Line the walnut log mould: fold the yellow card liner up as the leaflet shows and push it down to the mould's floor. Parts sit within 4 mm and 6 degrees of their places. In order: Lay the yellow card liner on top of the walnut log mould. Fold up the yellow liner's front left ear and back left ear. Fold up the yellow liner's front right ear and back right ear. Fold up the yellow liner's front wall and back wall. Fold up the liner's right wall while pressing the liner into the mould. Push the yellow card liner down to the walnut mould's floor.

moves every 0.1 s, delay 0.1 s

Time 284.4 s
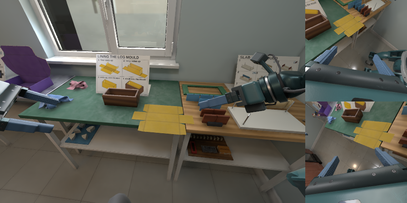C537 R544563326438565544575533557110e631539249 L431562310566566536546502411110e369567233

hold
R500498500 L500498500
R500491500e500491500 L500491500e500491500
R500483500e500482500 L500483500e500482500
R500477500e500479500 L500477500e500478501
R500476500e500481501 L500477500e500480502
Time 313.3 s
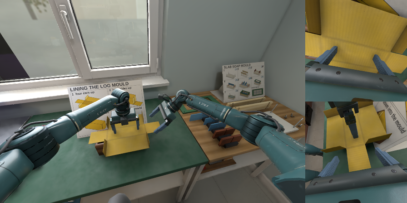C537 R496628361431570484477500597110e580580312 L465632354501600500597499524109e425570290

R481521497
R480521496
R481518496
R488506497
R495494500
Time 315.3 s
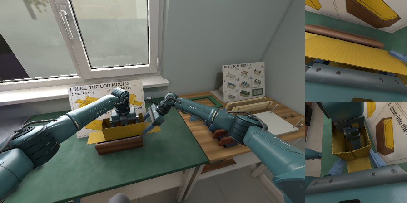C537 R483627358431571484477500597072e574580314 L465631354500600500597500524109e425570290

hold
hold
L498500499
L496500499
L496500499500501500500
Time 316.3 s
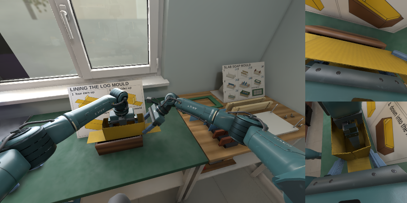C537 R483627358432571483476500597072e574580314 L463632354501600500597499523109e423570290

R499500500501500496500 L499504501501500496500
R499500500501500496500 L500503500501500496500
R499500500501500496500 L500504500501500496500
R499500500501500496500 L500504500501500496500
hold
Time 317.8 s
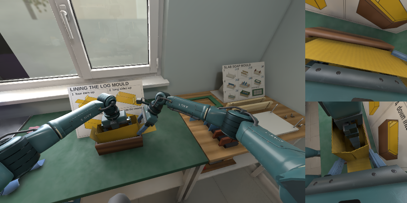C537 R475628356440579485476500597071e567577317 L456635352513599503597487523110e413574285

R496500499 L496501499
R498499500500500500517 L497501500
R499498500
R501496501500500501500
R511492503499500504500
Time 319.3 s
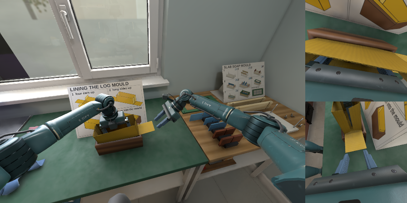C537 R502629363431570483476500597044e583579311 L455635352512599503597488523109e412574284

R481524495
R481502496
R486479497
R484467497
R478467495
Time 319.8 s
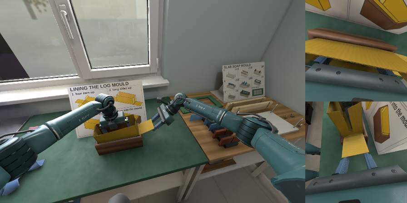C537 R493626361431571483476500597044e579579313 L455635352512599503597488523109e412574284

R473474493
R471483493
R474493494
R478501495
R488502498
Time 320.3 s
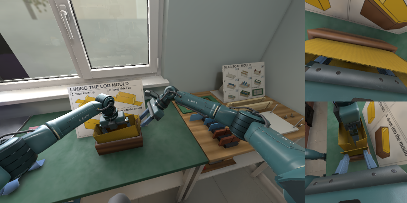C537 R479619357431571483476500597044e573577316 L455635352512599503597488523109e413574284

hold
R500500500
hold
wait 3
R500500499
Re502496501
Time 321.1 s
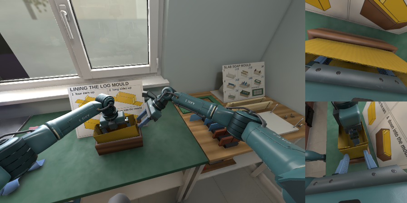C537 R478619357431571483476500597044e572577316 L455635352512599503597488523109e412574284

hold
hold
hold
R501501501 L501501499500500502500
R503502501 L501503499499500505500
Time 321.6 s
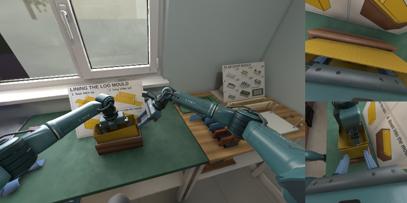C537 R479619357431571483476500597044e573576316 L455635352511599503597489523109e413574284

R504503501 L502504500498500507500
R505503502 L502503501498500508500
R503503501 L501503500499500506500
hold
R500500500
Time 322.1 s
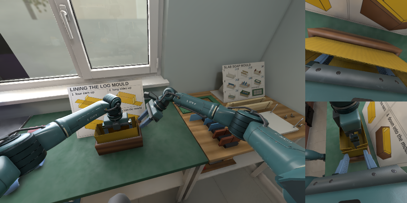C537 R480620357431571483476500597044e573577316 L456637352500600500597499523109e418573287

hold
hold
R508496502 L501511500
R514491503500500500540 L502521500
R512484500500500499540 L502520500
R507479495500499498540 L501513501500500501500
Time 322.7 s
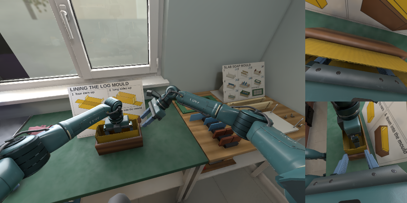C537 R484616358432571483476500597059e577575315 L456644352501600500597499523109e420576286

R505476494501499498540 L500510500
R505476494501499498540 L500510500
R504481494500499498533 L500509500
R502486496 L500507500
R502488496500500499500 L500507500
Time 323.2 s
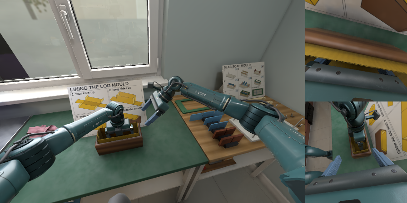C537 R487605355434573483475500597104e581569316 L456649352500600500597500523109e422578287

R502488496500500499500 L500506500
R501492497 L500503500
L500503500
hold
hold
hold
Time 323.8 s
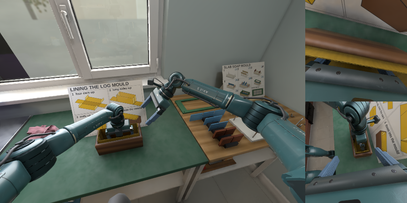C537 R487602354435574483475500597110e582568316 L456650352501600500597499523109e422578287

L501478500
L501453500
L498441499
L495443497501501500500
L486449495507507499500
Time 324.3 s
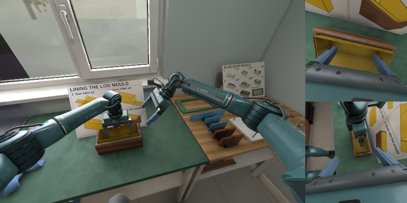C537 R487602354435574483475500597110e582568316 L455627351500600501598500522109e415569287

L478454491514513498500
L473458488518516498500
L472463488519517497500
L473475489518516497500
L475487489516515498500
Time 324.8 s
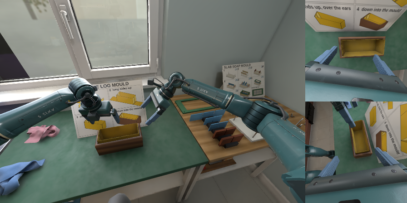C537 R487602354435574483475500597110e582568316 L441606345509594533600493493109e388563271

L475493488516515499500
L476495488516514498500
L476496488516514498500
L477496489516514498500
L481496491513511498500
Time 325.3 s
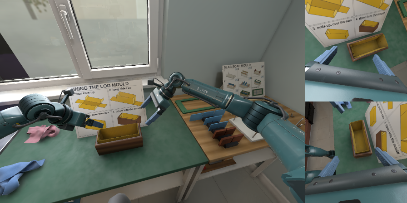C537 R487602354435574483475500597110e582568316 L428602339523580556594498465109e372564247

L486497493509508499500
L493499497
L498500499501501500500
hold
hold
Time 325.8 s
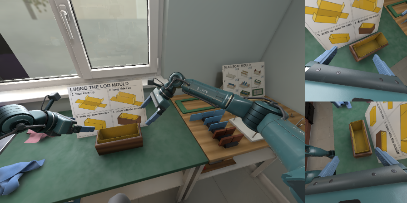C537 R487602354435574483475500597110e582568316 L425602337528575561591500458109e370564239

hold
hold
hold
hold
hold
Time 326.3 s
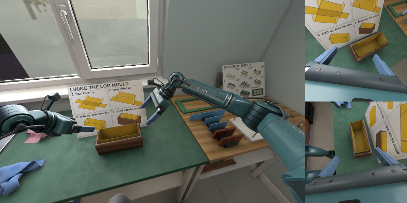C537 R487602354435574483475500597110e582568316 L425602337528575560591500458109e370564239

done
